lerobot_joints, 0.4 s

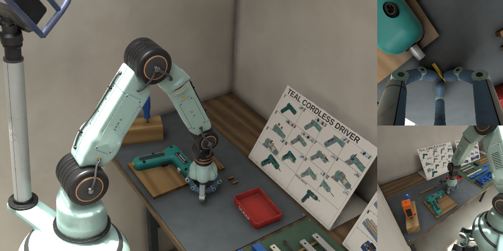R joints 22 23 126 9 23 56, 339 -144 1, 0 0 -100, 7 -100 0, 17, tips 0 -16 133, 14 9 132, -14 8 133. Torso joints 256. Base. Camera -714 -932 1263, 63 50 -59, 63 -78 0
{"j1.pos": 21.6, "j2.pos": 23.0, "j3.pos": 125.9, "j4.pos": 8.8, "j5.pos": 22.9, "j6.pos": 56.2, "grip.pos": 12, "thumb_x.pos": 0.0, "thumb_y.pos": -16.5, "thumb_z.pos": 132.6, "index_x.pos": 13.8, "index_y.pos": 8.5, "index_z.pos": 132.0, "middle_x.pos": -14.1, "middle_y.pos": 7.7, "middle_z.pos": 132.6, "t1.pos": 255.7, "forward.pos": 0.0, "left.pos": 0.0, "turn_left.pos": 0.0}

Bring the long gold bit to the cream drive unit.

{"j1.pos": 21.6, "j2.pos": 23.3, "j3.pos": 125.8, "j4.pos": 8.9, "j5.pos": 22.8, "j6.pos": 56.0, "grip.pos": 12, "thumb_x.pos": 0.0, "thumb_y.pos": -16.7, "thumb_z.pos": 132.8, "index_x.pos": 13.7, "index_y.pos": 8.4, "index_z.pos": 132.1, "middle_x.pos": -14.2, "middle_y.pos": 7.8, "middle_z.pos": 132.7, "t1.pos": 255.7, "forward.pos": 0.0, "left.pos": 0.0, "turn_left.pos": 0.0}
